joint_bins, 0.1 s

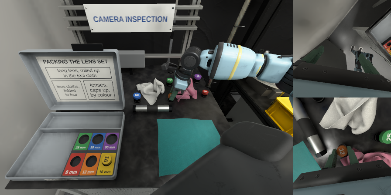R joints 114 68 -90 102 90 -73 -17, 520 -370 37, 13 16 -98, 77 -64 0, 32. L joints 24 110 27 104 114 -103 22, 399 474 283, 0 0 -100, 0 -100 0, 110. Torso joints 357. Base. Head -30 45. Camera 202 -40 460, 61 -35 -71, -50 -87 0

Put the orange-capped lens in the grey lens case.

130 128 129 129 129 125 128 63 128 128 128 128 128 128 128 255 128 128 128 128 128 128
